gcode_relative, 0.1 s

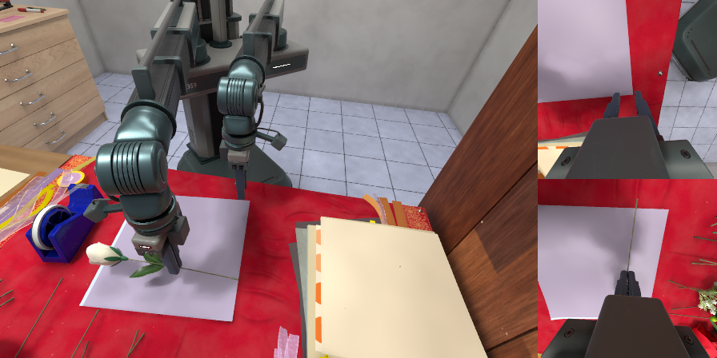R 672 -480 702, 0 1 -100, 74 -67 -1, 1. L 570 -275 703, 0 1 -100, -78 62 1, 26. Camera 960 -498 1158, -58 45 -68, 58 82 5

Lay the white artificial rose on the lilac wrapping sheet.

T1 G91 G1 X0.1 Y-1.4 Z0.0 A-0.2 B0.1 C0.6 S0.0
T2 G91 G1 X-0.2 Y-2.0 Z0.0
